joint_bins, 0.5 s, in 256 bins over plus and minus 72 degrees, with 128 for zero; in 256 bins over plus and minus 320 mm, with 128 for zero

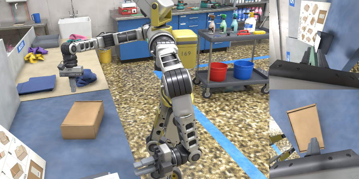R joints 82 -3 -78 59 81 -88 -26, 502 91 199, 1 18 -98, 100 -6 0, 0. L joints 1 91 -104 98 -74 -99 87, 183 567 101, 95 30 -8, -7 -3 -100, 24. Torso joints 460. Base. Camera 164 1201 703, 2 -91 -42, -100 0 -5

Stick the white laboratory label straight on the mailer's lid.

128 128 128 128 128 128 128 0 129 124 130 121 129 132 129 56 128 128 128 128
